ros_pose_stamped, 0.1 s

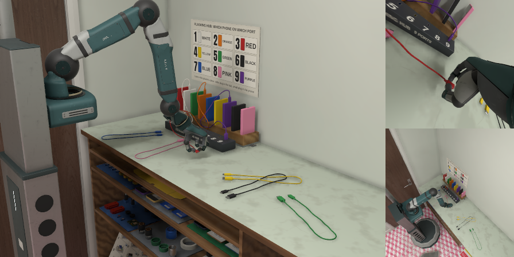R 526 -145 30, -2 0 -100, 95 -32 -2, 2, tips 18 35 106, 19 58 107, 6 45 64. Base. Camera -550 -1573 732, 56 76 -32, 80 -60 -1
pose: {position: {x: 0.5261, y: -0.1454, z: 0.0300}, orientation: {x: -0.814, y: -0.581, z: 0.006, w: 0.006}}
gripper: {position: 0.0016}
thumb: {thumb_x: 0.0177, thumb_y: 0.0348, thumb_z: 0.1057}
index: {index_x: 0.0189, index_y: 0.0583, index_z: 0.1072}
middle: {middle_x: 0.0064, middle_y: 0.0445, middle_z: 0.0641}
base: {forward: 0.0000, left: 0.0000, turn_left: 0.000}

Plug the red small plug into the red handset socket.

pose: {position: {x: 0.5533, y: -0.1529, z: 0.0442}, orientation: {x: -0.801, y: -0.598, z: 0.015, w: -0.004}}
gripper: {position: 0.0002}
thumb: {thumb_x: 0.0187, thumb_y: 0.0428, thumb_z: 0.1027}
index: {index_x: 0.0200, index_y: 0.0516, index_z: 0.1039}
middle: {middle_x: 0.0064, middle_y: 0.0445, middle_z: 0.0636}
